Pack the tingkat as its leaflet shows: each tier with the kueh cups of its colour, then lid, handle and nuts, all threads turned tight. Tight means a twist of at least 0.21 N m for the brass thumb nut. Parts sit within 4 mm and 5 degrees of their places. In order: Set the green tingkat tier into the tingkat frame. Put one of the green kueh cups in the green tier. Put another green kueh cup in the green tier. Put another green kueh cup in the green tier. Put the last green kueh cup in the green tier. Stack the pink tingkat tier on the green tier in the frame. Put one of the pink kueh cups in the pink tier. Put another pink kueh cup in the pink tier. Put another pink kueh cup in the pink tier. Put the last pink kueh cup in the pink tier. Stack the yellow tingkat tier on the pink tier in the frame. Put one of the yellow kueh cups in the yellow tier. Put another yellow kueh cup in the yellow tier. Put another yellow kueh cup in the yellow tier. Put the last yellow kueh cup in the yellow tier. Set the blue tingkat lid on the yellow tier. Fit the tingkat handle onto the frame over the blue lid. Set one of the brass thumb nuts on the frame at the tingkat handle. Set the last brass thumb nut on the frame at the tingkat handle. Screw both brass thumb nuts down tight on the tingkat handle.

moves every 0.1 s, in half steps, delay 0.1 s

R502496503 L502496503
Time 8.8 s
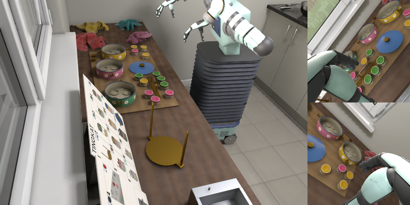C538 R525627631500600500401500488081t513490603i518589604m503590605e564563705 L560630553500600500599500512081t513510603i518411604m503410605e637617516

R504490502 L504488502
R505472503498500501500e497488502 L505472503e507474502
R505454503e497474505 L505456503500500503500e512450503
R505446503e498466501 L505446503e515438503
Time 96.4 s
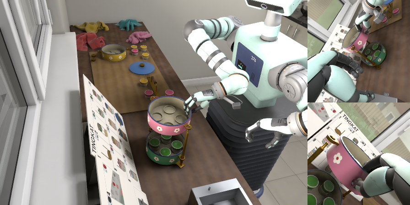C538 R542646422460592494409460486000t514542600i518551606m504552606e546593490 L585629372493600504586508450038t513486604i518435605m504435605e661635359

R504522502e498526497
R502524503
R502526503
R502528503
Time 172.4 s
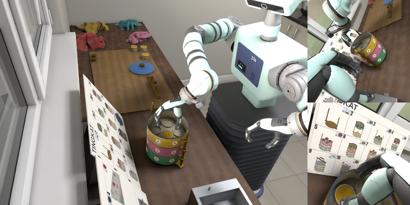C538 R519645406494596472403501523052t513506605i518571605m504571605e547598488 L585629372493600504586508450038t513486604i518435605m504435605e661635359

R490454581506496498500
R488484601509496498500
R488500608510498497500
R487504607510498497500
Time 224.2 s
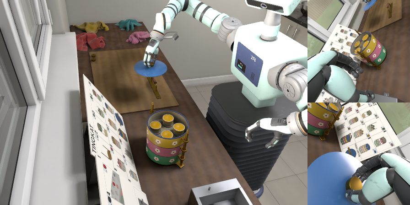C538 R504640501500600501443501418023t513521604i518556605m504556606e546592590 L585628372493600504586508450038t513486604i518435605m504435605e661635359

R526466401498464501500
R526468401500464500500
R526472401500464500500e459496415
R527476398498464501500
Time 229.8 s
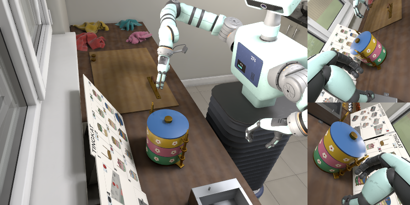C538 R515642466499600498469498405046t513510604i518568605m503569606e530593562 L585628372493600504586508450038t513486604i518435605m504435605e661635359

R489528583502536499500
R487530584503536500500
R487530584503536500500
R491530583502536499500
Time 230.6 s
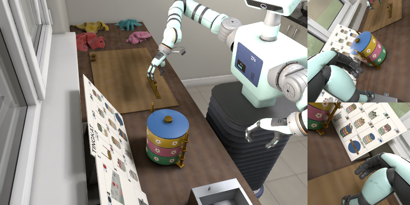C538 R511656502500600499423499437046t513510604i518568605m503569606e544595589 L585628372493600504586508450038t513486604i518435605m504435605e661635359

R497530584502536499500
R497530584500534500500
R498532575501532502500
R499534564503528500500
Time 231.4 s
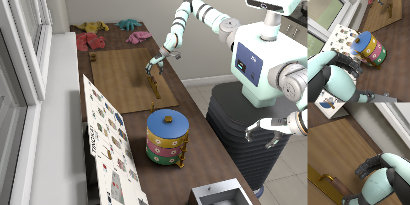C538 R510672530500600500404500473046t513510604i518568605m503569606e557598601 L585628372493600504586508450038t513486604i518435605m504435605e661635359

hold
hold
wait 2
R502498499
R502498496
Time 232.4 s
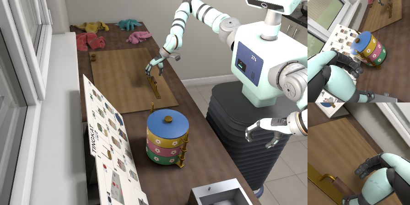C538 R510672530500600500404500473046t513510604i518568605m503569606e556598601 L585628372493600504586508450038t513486604i518435605m504435605e661635359

R501532504t500507500i500496500m500498500
R500536503t500503500i500498500m500498500
R501532502t500504500i500498500m500498500
R501518502t501510499i500493499m500494499
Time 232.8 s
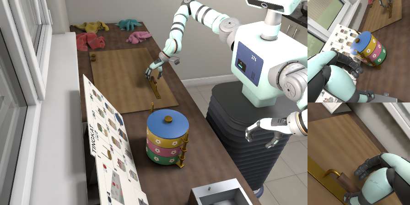C538 R509679530500600500404500473038t513515604i518565605m503566606e554601600 L585628372493600504586508450038t513486604i518435605m504435605e661635359

R503504500500500500500t500503500i500498500m500498500
R503498500t500498500i500501500
Rm500501500
Rt500502500i500497500m500496500
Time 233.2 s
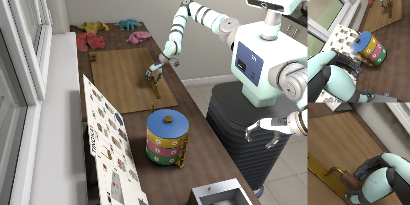C538 R509681530500600500404500473033t513518604i518562605m503563606e554603600 L585628372493600504586508450038t513486604i518435605m504435605e661635359

Rm500494500
Rt500505500i500495500
Rt500504500i500496500m500494500
Rt500504500i500496500m500494500
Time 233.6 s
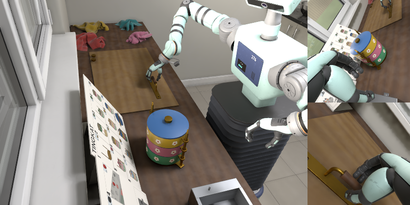C538 R509681530500600500404500473025t513521604i518558605m503558606e553603600 L585628372493600504586508450038t513486604i518435605m504435605e661635359

Rt500504500i500495500m500494500
Rt500504500i500495500m500494500
Rt500504500i500495500m500494499
Rt499504500i500495500m500500499
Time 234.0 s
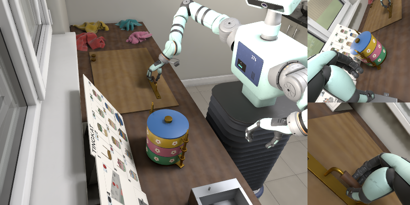C538 R509681530500600500404500473015t513525604i518553605m503551606e553603600 L585628372493600504586508450038t513486604i518435605m504435605e661635359

Rt499499500i500495500
Rt500504499i500498499m500497499
Rt501512496i499494497m500494498
Rt502520493i499490495m500492497
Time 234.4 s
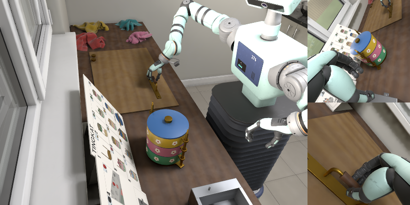C538 R509681530500600500404500473013t513525605i518550605m503551605e553603600 L585628372493600504586508450038t513486604i518435605m504435605e661635359

Rt502521492i499488495m501492497
R501494502
R501478502
R501458502
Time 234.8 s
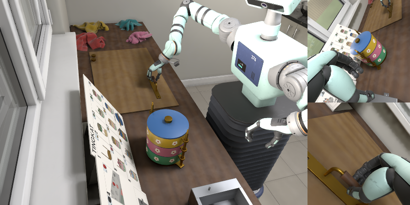C538 R509681530500600500404500473010t513527604i517550605m504550605e554603600 L585628372493600504586508450038t513486604i518435605m504435605e661635359

R503436500
R501414502
R502400499
R502394499
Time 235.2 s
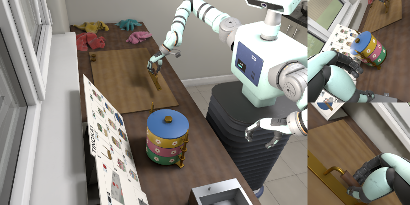C538 R509665530500600500404500473010t513527604i517550605m504550605e558596601 L585628372493600504586508450038t513486604i518435605m504435605e661635359

R500392500
R500390500
R501390502
R501390502
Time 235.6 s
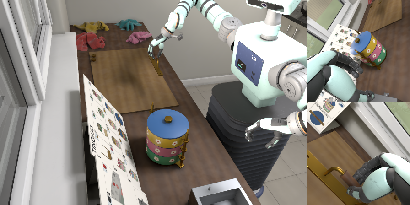C538 R509642530500600500404500473010t513527604i517550605m504550605e564588603 L585628372493600504586508450038t513486604i518435605m504435605e661635359

R500392497
R502398486500498500500
R502432450500494500500e461480467
R500468416500492500500
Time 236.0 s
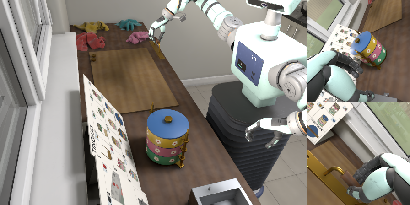C538 R509620527500600500404500471010t513527604i517550605m504550605e565584602 L585628372493600504586508450038t513486604i518435605m504435605e661635359

R502486399500490500500
R504494395500490500500
R510498396498490501500t502519493m500491496
R517498398498488501500
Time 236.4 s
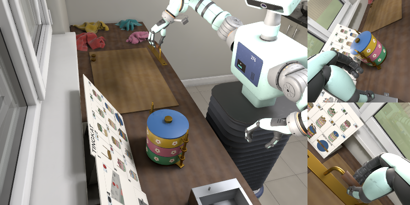C538 R509618505501600501407501464010t513527604i517550605m504550605e549580588 L585629372493600504586508450038t513486604i518435605m504435605e661635359

R521496400498488501500
R522496399498488501500
R522498399498488501500
R522498399498490501500
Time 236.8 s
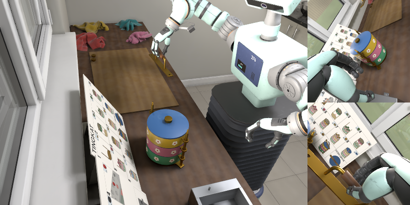C538 R513618482500600501410500456010t514527604i517550605m504549605e538578570 L585628372493600504586508450038t513486604i518435605m504435605e661635359

R519498398497490500500
R517496398497488500500
R515496399498488501500
R515496399498488501500
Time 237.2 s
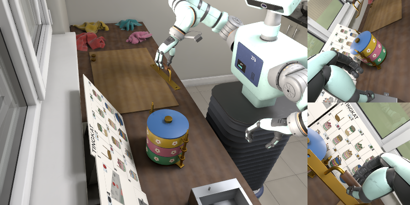C538 R517618458500600501414501449010t514527604i517550605m504549605e532576548 L585629372493600504586508450038t513486604i518435605m504435605e661635359

R512498399497488500500
R512498399497490500500
R512496399498490501500
R513496400497488502500
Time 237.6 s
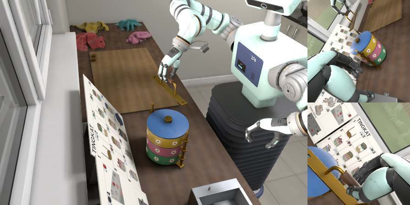C538 R519619435501600501419501442010t514527604i517550605m504549605e532578526 L585629372493600504586508450038t513486604i518435605m504435605e661635359

R512504412496490501500
R507512428497492500500
R504520459
R501524489497498502500t501519493i500489496
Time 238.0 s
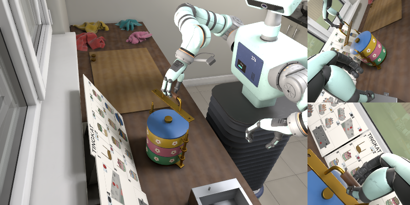C538 R521621416501600501423502436010t514527604i517550605m504549605e537582507 L585629372493600504586508450038t513486604i518435605m504435605e661635359

R500516503
hold
hold
hold
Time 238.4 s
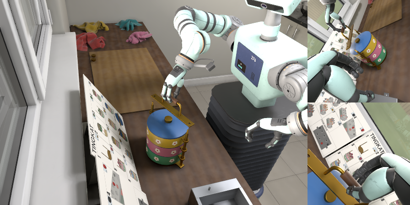C538 R521625416500600500423500436010t514527604i519550605m504549605e537584506 L585628372493600504586508450038t513486604i518435605m504435605e661635359

hold
hold
R499494506
hold
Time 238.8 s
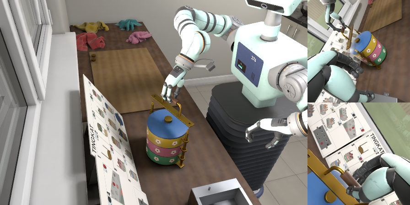C538 R521625415500600500423500436010t514527604i519550605m504549605e537584506 L585629372493600504586508450038t513486604i518435605m504435605e661635359

R502496506
hold
hold
hold
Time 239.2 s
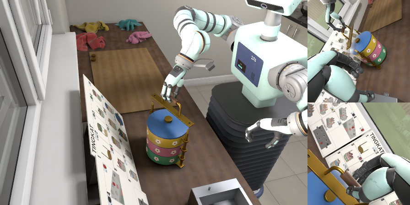C538 R521625416500600500423500436010t514527604i519550605m504549605e537584506 L585629372493600504586508450038t513486604i518435605m504435605e661635359

R500508503500496500500
R498520504498492501500i499490496m500491495
R498526504498492501500
R499526506498492501500
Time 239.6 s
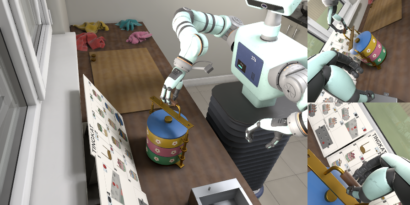C538 R520628416499600499426499433010t514527604i519550605m504549605e536586507 L585629372493600504586508450038t513486604i518435605m504435605e661635359

R502520503
R502514503
R504512502
R502518503
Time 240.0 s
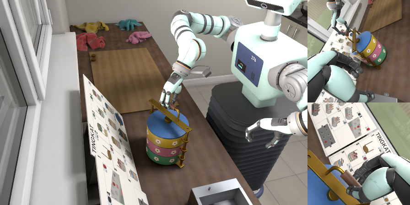C538 R520632416499600499427498431010t514527604i519549605m504549604e534590508 L585628372493600504586508450038t513486604i518435605m504435605e661635359

R500516503
R500510503
R502504503
hold
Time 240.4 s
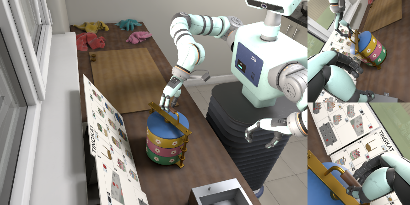C538 R520636416499600499427499431010t514527604i519549605m504549604e534592508 L585628372493600504586508450038t513486604i518435605m504435605e661635359

hold
hold
R500488503
R500474503
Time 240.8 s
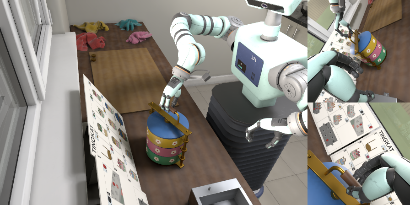C538 R520636416499600499427499431010t514527604i519549605m504549604e534592508 L585629372493600504586508450038t513486604i518435605m504435605e661635359

R501462502501500502500
R502458503
R504460505
R502466503
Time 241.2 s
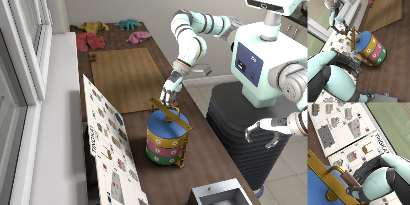C538 R520629416499600500427499431010t514527604i519550605m504549604e535589508 L585629372493600504586508450038t513486604i518435605m504435605e661635359

R501478502
hold
hold
Rt499519493
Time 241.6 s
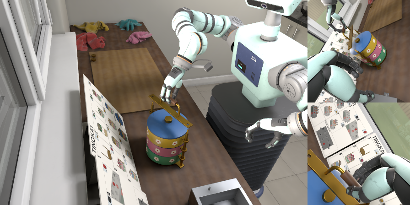C538 R520626416499600500427499431010t514527604i519550605m504549604e536587508 L585629372493600504586508450038t513486604i518435605m504435605e661635359

R504498505
R505508503
R507520505500498500500
R505522503
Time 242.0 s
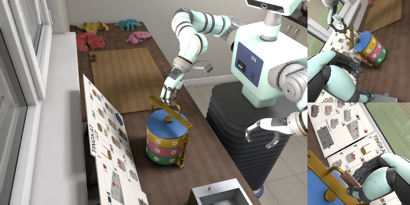C538 R521628416498600500428499431010t514527604i519550605m504549604e535587508 L585628372493600504586508450038t513486604i518435605m504435605e661635359

R502520503
R502516503e500504497
R502514503
R502518503
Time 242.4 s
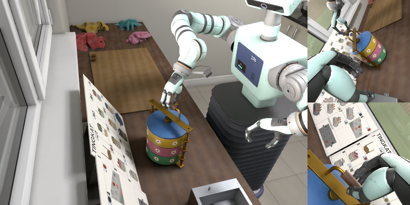C538 R521632416498600500428498431010t513527604i519549604m504549604e535589508 L585628372493600504586508450038t513486604i518435605m504435605e661635359

R501518502
R500506503t501508497i499494498m500495498
Ri499494498m500499501
R504494505500500503500t502507497m500498500
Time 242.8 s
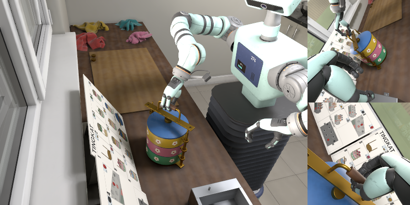C538 R521636416499600500428499430000t512537601i518545603m504543602e534591508 L585629372493600504586508450038t513486604i518435605m504435605e661635359

Rt502508497i499493498m500498500
R502494503500500500500t502509497m500497499
Ri499492497
R501494502m500497499
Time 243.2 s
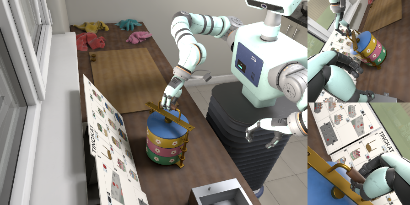C538 R521636416498600500428499430000t512536602i517544604m504542603e534590508 L585628372493600504586508450038t513486604i518435605m504435605e661635359

R502482503t502510496i500491497
R502468503
R501458504t502511496m500497499
R501456504
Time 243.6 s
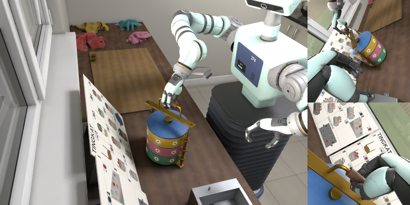C538 R521632416498600500428499431000t512536602i518544604m503542603e535589508 L585629372493600504586508450038t513486604i518435605m504435605e661635359

R501460502
R501466502i498491496m501496498
R502478503t503512495
R502490503
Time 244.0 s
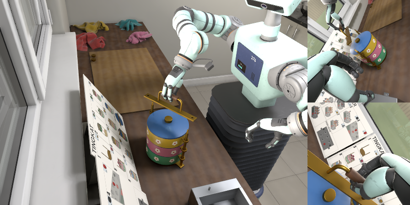C538 R521625416498600500428499431000t512536602i517544604m504541603e536585508 L585629372493600504586508450038t513486604i518435605m504435605e661635359

Ri500490496m500497499
Rt502514494i500491496
Ri500491496
R504502502500504500500
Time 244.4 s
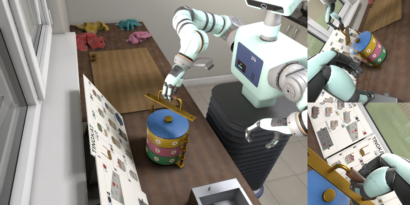C538 R521625416498600500428499431000t512536602i517544604m504541604e536585508 L585629372493600504586508450038t513486604i518435605m504435605e661635359

R505508503502508499500
R505516503505512496500
R505520503508516497500
R505520503506514498500m500496498
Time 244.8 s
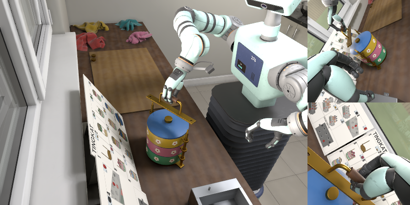C538 R521628416500600503423502436000t512536602i517544604m504541604e537585506 L585629372493600504586508450038t513486604i518435605m504435605e661635359

R504520505504510499500
R504520505
R504516505t503514494
R502506503
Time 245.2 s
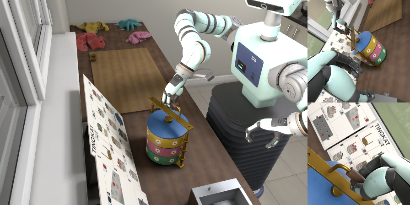C538 R522633416501600506419504441000t512536602i517544604m503541603e538586504 L585629372493600504586508450038t513486604i518435605m504435605e661635359

hold
R502496503
Rt502514494
Ri500491497
